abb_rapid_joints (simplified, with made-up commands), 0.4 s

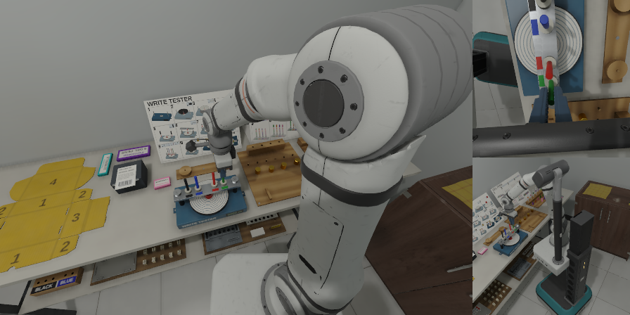R joints -30 8 124 1 48 104, 402 197 1031, 0 1 -100, 96 27 0, 8. Torso joints 514. Base. Camera 3 150 1544, 68 0 -74, 0 -100 0
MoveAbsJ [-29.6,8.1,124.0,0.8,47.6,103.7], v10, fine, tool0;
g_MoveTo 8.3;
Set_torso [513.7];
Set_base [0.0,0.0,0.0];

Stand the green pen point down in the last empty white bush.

MoveAbsJ [-29.6,8.6,124.4,0.8,46.6,103.6], v20, fine, tool0;
g_MoveTo 5.6;
Set_base [-0.2,0.0,0.0];
